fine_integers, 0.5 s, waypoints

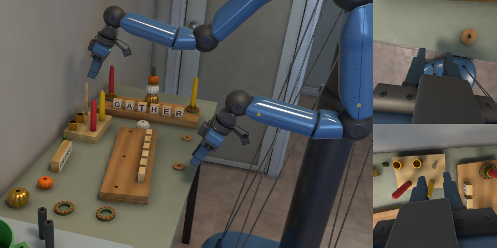R 686 -313 203, 30 -8 -95, -25 -97 0, 30. L 378 107 105, 40 -15 -90, -34 -94 0, 33. Base. Camera 685 1208 803, -21 -86 -46, -98 18 11
68607,-31317,20251,30385,-3939,4872,2950,37752,10685,10482,29439,-5217,6596,3250,0,0,0

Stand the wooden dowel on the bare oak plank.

70983,-31979,13022,30388,-3959,4868,2950,37792,10649,10472,29442,-5227,6578,3250,1,1,0
